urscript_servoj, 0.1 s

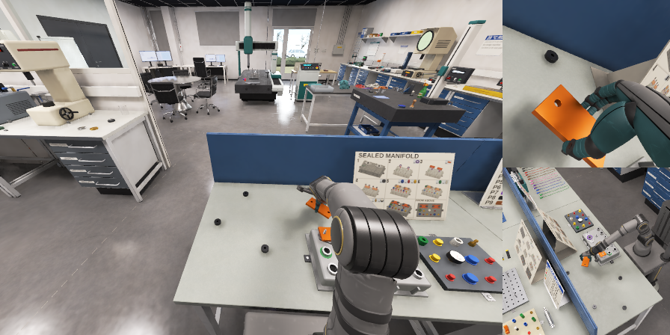R joints -3 18 -11 107 -37 30 65, 530 -111 74, 0 0 -100, 72 -69 0, 47, tips 13 9 105, 20 68 105, 6 68 105. Torso joints 510. Base. Camera 27 163 638, 81 4 -59, 5 -100 0
servoj([-0.0440, 0.3150, -0.1925, 1.8630, -0.6475, 0.5207, 1.1367])
rq_move(107)
set_thumb([0.013, 0.009, 0.105])
set_index([0.020, 0.068, 0.105])
set_middle([0.006, 0.068, 0.105])
set_torso([0.510])
set_base([0.000, 0.000, 0.0000])

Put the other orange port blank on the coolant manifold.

servoj([0.3214, 0.1435, -0.0477, 1.9771, -0.2246, 0.3943, 0.3370])
rq_move(154)
set_thumb([0.014, 0.023, 0.103])
set_index([0.019, 0.061, 0.104])
set_middle([0.005, 0.060, 0.103])
